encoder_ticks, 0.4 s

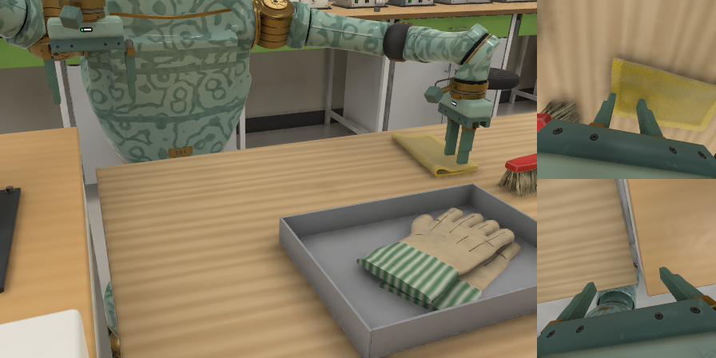R joints 150 48 -104 127 154 -106 109, 422 -181 186, 0 0 -100, 0 -100 0, 110. L joints 83 71 -56 87 122 -121 -44, 548 494 33, 0 0 -100, -99 15 0, 37. Torso joints 130. Camera 1294 -195 412, -85 32 -42, 35 94 1
3755,2592,863,3498,3801,842,3289,110,2990,2853,1416,3037,3436,670,1542,37,130

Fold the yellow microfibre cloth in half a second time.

3754,2591,863,3497,3800,842,3289,110,2957,2856,1422,3042,3401,717,1511,37,130
